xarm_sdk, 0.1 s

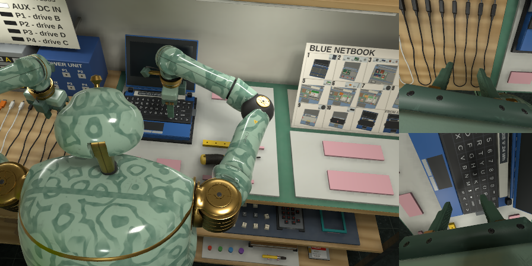R 524 -78 940, 2 1 -100, 100 -1 2, 60. L 417 272 971, 6 -1 -100, -18 -98 0, 52. Base. Camera -251 -205 1842, 60 2 -80, 8 -100 3
right.set_servo_cartesian([524.2, -78.1, 940.4, 179.0, -0.4, 89.6])
right.set_gripper_position(464)
left.set_servo_cartesian([417.2, 271.6, 970.6, -179.7, -3.4, -10.2])
left.set_gripper_position(400)
base.move(0.0, 0.0, 0.0)

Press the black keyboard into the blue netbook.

right.set_servo_cartesian([492.8, -132.7, 954.8, 179.5, -0.2, 89.6])
left.set_servo_cartesian([417.0, 271.4, 970.7, -179.6, -3.4, -10.2])
